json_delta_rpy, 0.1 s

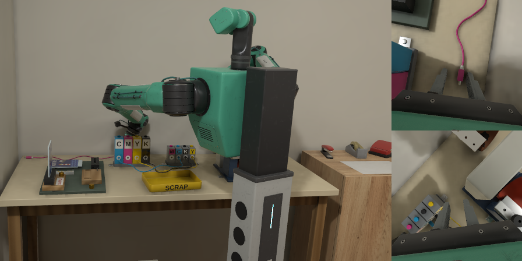R 440 -151 181, 23 -36 -91, -84 -55 0, 28. L 743 160 15, 14 39 -91, 94 -35 0, 40. Base. Camera -1183 1019 637, 81 -55 -22, -55 -83 6

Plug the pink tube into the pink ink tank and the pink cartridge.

{"left": {"position": {"x": 0.0, "y": -0.9, "z": 0.4}, "rotation": {"roll": -0.2, "pitch": 0.2, "yaw": 0.0}, "grip": 0.00}}
